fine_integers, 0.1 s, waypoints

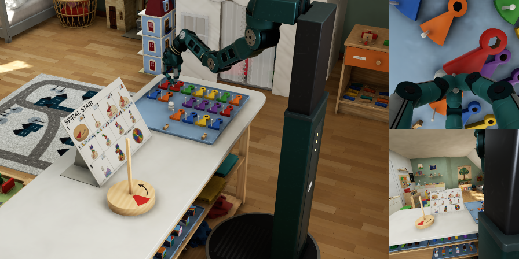R 597 -267 129, 0 0 -100, -96 -26 0, 0, tips 0 -6 152, 7 4 152, -8 4 152. Base. Camera -529 1862 1327, 37 -77 -52, -90 -43 1
59728,-26703,12944,24953,-19025,42,0,0,-574,15182,709,409,15200,-754,435,15195,0,0,0

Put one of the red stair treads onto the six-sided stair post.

59792,-26741,13991,25007,-18999,-41,0,0,594,14487,-891,-533,14101,858,-514,14088,-4,0,-4
